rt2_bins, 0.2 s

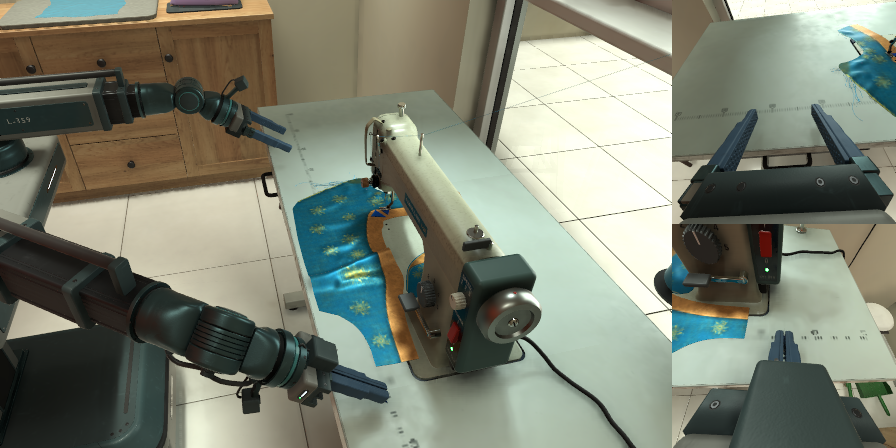R 697 -542 799, 80 -8 -60, -9 -100 1, 1. L 677 170 811, 84 0 -55, 0 -100 0, 80. Camera 549 -919 1407, 18 76 -62, 97 -23 0

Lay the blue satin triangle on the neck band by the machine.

0 129 133 129 129 126 128 255 128 128 128 128 128 128 0
